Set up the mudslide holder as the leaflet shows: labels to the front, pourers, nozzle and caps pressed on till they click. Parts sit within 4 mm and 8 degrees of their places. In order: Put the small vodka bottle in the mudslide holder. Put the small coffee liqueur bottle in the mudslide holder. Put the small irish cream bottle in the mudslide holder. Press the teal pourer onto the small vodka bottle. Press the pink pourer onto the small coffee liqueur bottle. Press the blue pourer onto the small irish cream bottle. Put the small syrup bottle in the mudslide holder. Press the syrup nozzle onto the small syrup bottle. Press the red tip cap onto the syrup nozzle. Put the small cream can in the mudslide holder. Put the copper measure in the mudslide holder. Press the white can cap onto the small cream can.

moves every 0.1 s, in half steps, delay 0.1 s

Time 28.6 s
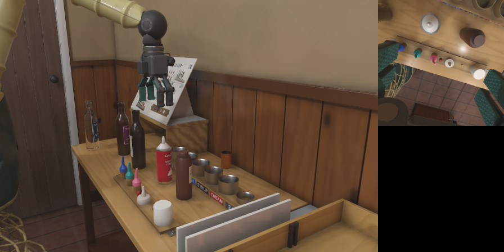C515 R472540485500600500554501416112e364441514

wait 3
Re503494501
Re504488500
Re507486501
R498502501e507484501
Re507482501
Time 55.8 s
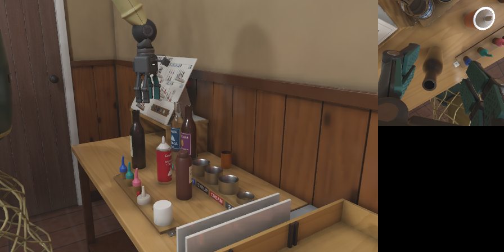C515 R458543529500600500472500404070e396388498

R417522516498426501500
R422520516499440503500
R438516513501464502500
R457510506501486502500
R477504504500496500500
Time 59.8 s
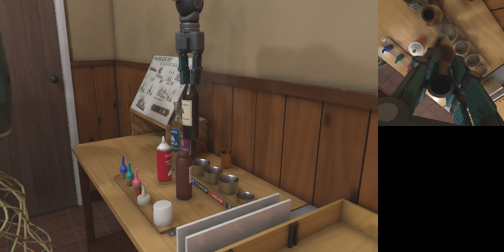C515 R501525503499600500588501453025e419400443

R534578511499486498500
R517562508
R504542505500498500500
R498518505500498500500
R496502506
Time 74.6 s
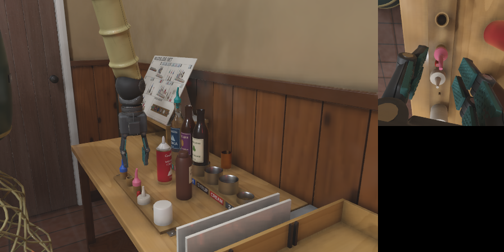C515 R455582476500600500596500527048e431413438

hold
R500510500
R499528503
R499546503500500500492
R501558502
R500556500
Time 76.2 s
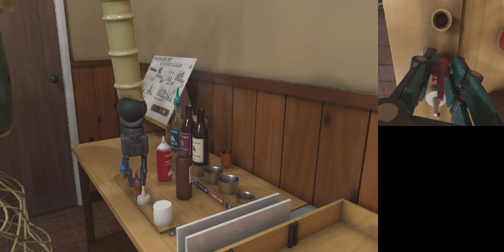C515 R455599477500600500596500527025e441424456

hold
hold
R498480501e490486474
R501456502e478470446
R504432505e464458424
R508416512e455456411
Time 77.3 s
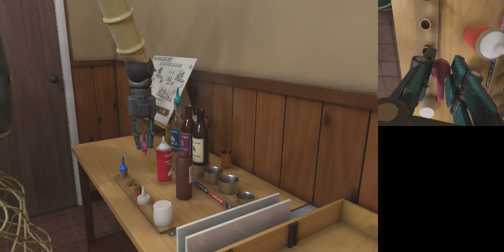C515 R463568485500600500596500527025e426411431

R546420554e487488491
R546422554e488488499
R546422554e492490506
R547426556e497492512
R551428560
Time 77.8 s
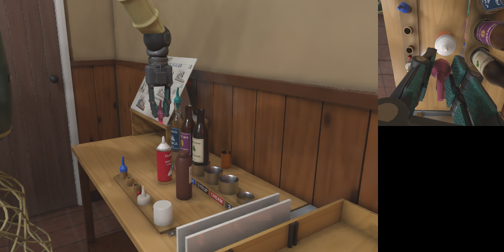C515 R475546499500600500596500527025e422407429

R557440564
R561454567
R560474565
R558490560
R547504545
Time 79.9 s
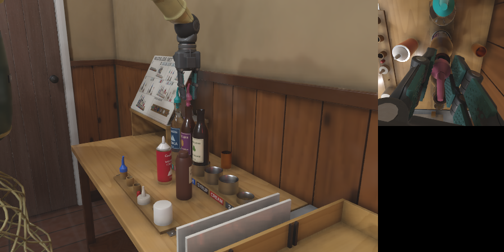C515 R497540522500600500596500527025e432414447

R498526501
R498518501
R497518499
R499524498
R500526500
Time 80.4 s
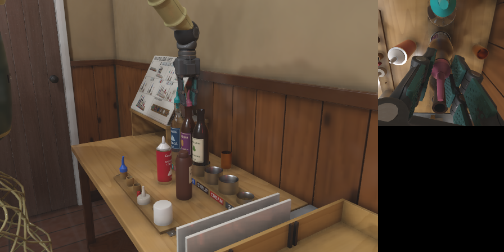C515 R497544523500600500596500527025e434416449

hold
R499524498
hold
R500522500
R498512501
R499502498500500500517
R499500498
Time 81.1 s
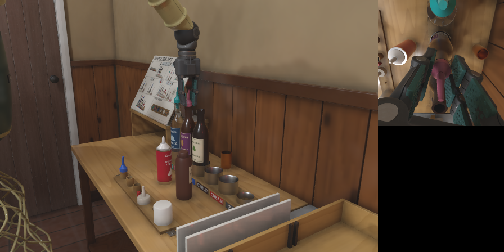C515 R497544523500600500596500527025e434416449

hold
hold
R501496497
R504492480
R510488463500500500506e496500462
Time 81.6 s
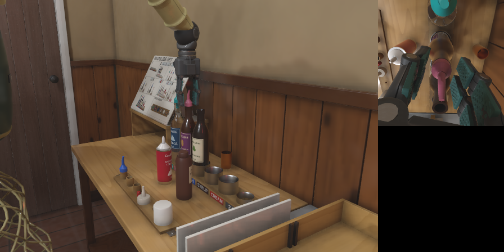C515 R497544522500600500596500527042e434416449

R508484450
R499484444
R476490443
R451500445
R430510453
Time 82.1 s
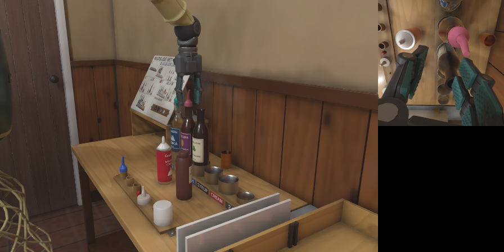C515 R497541509500600500596500527048e430413436

R416520459e468476464
R410530475
R407540489
R410550501
R416560507
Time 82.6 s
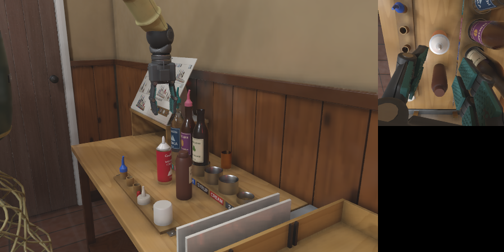C515 R474548499501600500596499527048e422406430

R421566509
R426570511501500502500
R428574511e520508574
R430572514e520510592
R436568514
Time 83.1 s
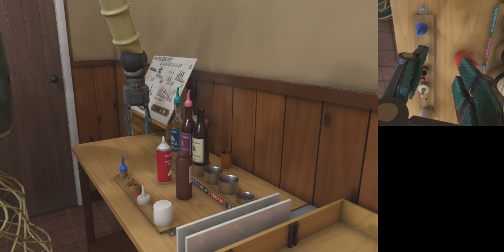C515 R453567501500600500596500527048e425405448

R444560512
R458546510
R470532507
R484516503
hold
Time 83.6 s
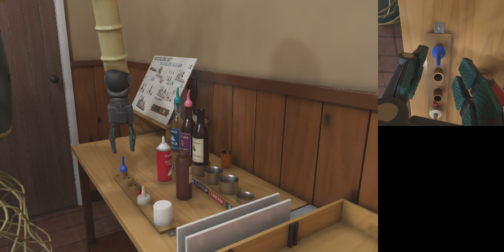C515 R439582504500600500596500527048e427408476

hold
hold
hold
R501500502
hold
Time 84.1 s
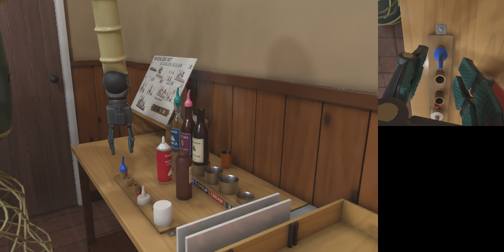C515 R438582504500600500596500527048e427408478

hold
R500518500
R500538500500500500492
R500554500
R500562500
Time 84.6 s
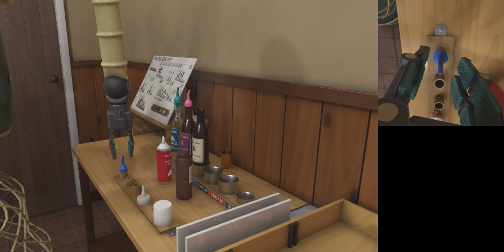C515 R439588504500600500596500527040e428411483

R498554501
R498538501
R500520500
R499506498500500500460
R498502501
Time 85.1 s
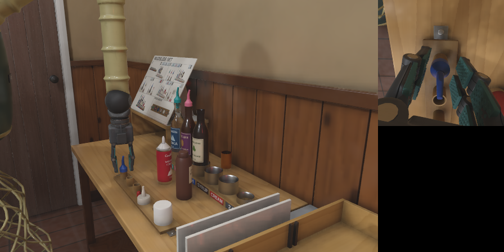C515 R439599504500600500596500526040e431421501

hold
hold
R499502498
hold
hold
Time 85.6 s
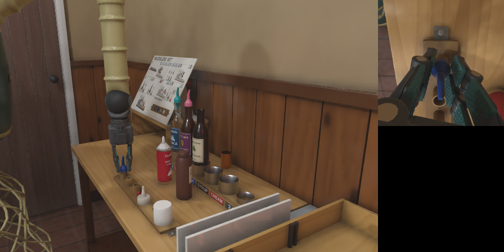C515 R439599504500600500596500526025e431421502

hold
hold
R500480500
R502454499
R508428499
R518412501e489440354
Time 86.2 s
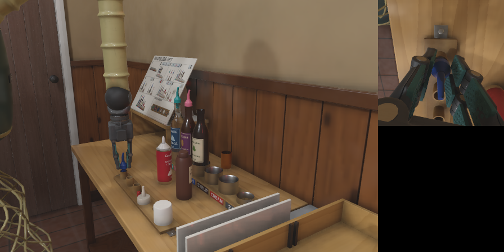C515 R439594504500600500596500526025e430417495

R536408501500500500500e484450343
R554410502e486468344
R569414502
R577420500
R577424500
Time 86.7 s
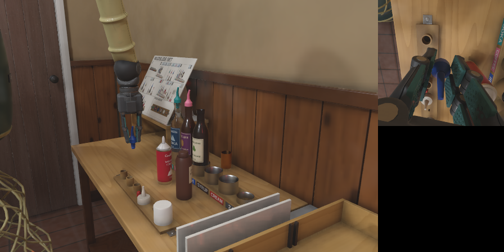C515 R450570504500600500596500527025e426405455

R579424504
R578424502
R578422502
R578422502e493506461
R580426503e500510471
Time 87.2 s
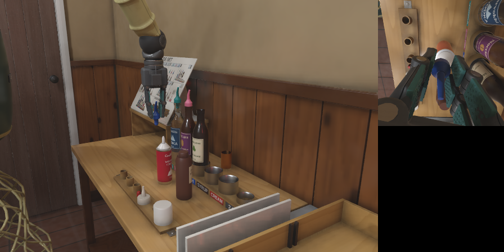C515 R472549505500600500596500527025e423405436

R587440503
R595454501
R594474499
R587490498
R569502497
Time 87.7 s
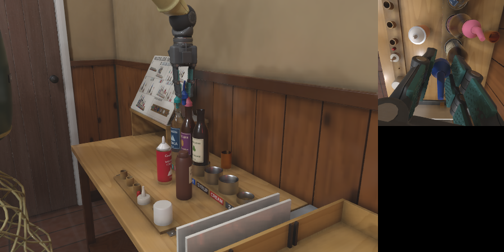C515 R496533505499600500596501527025e426410432

R547506501
R522506501
R503502503
R499498503
hold
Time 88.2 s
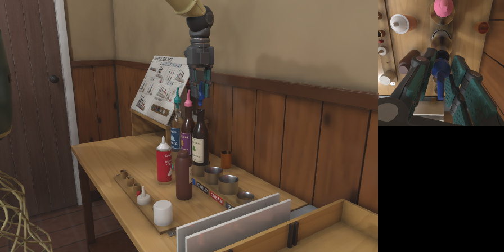C515 R507534505500600500596500527025e431415435

R500504500
R500520500
R501534502e515518504
R501538502e515520504
R501536502e514516507
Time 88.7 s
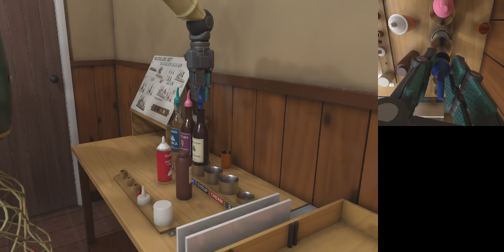C515 R508538505500600500596500527025e433417436

R498528501e511512506
R498520501e508508503
R498516501e506508504
R500520500e507510506
R500522500e505508502
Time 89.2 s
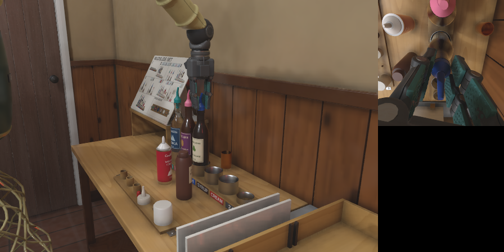C515 R508544505500600500596500527025e435419437

Re505508502
R499522503
hold
R498520501
R500510500
R500500500501502502517
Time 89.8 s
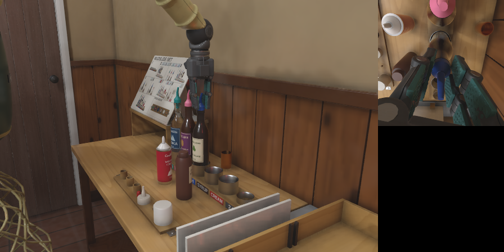C515 R508544505501600500596499527025e435419437

R498498501
R498498501500500500500
hold
R499498498
R505494482
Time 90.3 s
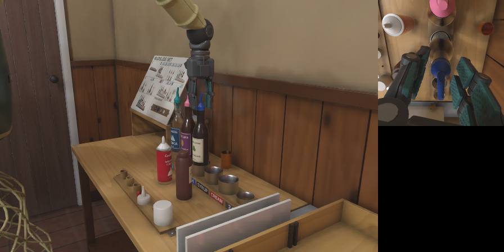C515 R508544505500600500596500527042e435419437

R509488465500500500538
R508486450
R507490442
R500504432500498500500e488508444
R490520424e487512438
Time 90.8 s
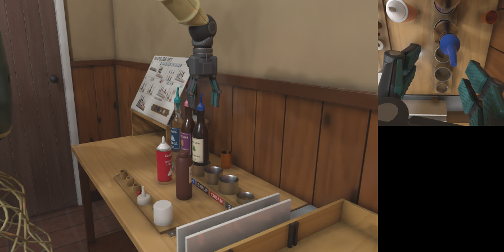C515 R510542495500600500596500527079e432419430

R480538421500494500500
R471552425498492501500
R464564435498494501500
R464568444500494500500
R465566452500494500500
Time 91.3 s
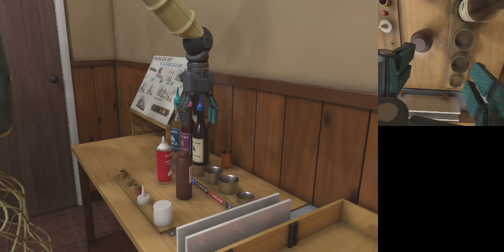C515 R504553474500600500595500532080e430423414

R468558459e502520475
R476544471498498501500e503516481
R483530481
R490514492
R495504498
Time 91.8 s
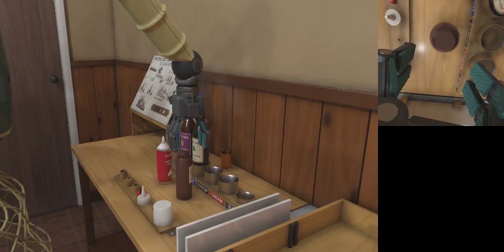C515 R497568464500600500594500535080e430427408

hold
hold
R497508512
R492520526
R488534536
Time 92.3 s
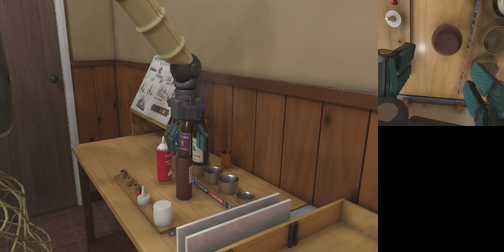C515 R496570466499600500594500534080e431428409

R487542539499498498486
R489548529
R493550519502500499500
R497542508
R499530503
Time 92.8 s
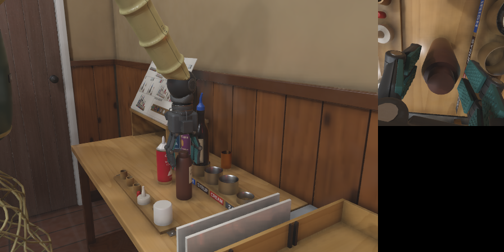C515 R493582473500600500594500535066e437431419

R499516503
R499506503500500500460
R499500503500500500460
R498500501500500500460
R499500498500500500460
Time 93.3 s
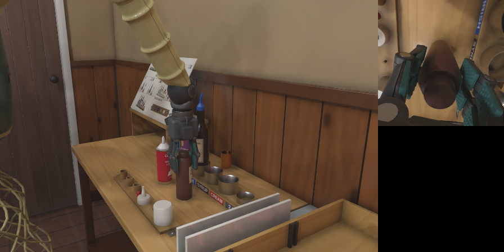C515 R493586473500600500594500535051e440434421

R499500498500500500490
R500500500500500500490
R498500501500500500490
hold
hold
hold
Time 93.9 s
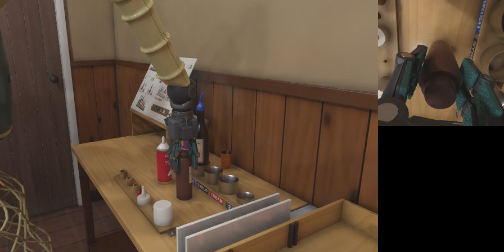C515 R493586473500600500594500535050e439434421

R500480500500508500500e492490493
R503458501500520500500e484476494
R508448503500546500500e481462511
R511450506500570500500e485458531
R516454506500582500500e487456543
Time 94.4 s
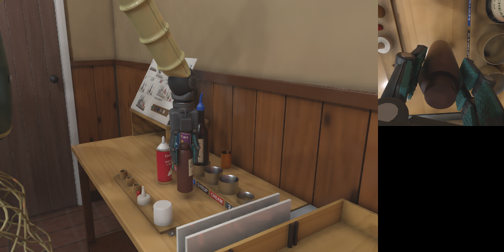C515 R494578473500600501600500509050e437429421

R518460505500586500500e490460551
R520466504500582500500e493466552
R520468506500578500500e493472553
R522472510498576501500e496476554
R522476510497572499500
